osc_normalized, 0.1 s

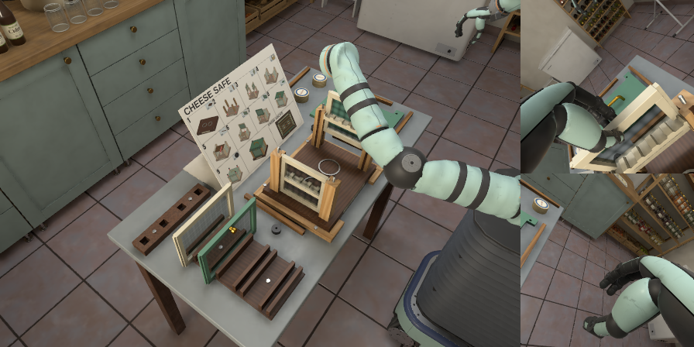R 461 -344 277, 0 1 -100, 91 -42 0, 41, tips 13 13 104, 20 66 105, 5 66 105. L 614 131 248, -2 -1 -100, 0 100 -1, 7, tips 13 -29 105, 20 -48 106, 6 -49 105. Base. Camera 312 956 917, 39 -52 -76, -80 -60 0

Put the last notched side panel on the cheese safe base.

[0.000, 0.000, 0.000, 0.000, 0.000, 0.000, -0.01, 0.000, 0.000, 0.000, 0.000, 0.000, 0.000, 0.000, 0.000, 0.000, -0.002, 0.003, -0.104, 0.004, 0.002, 0.001, 1.00, 0.000, 0.000, 0.000, 0.000, 0.000, 0.000, 0.000, 0.000, 0.000, 0.000, 0.000, 0.000]
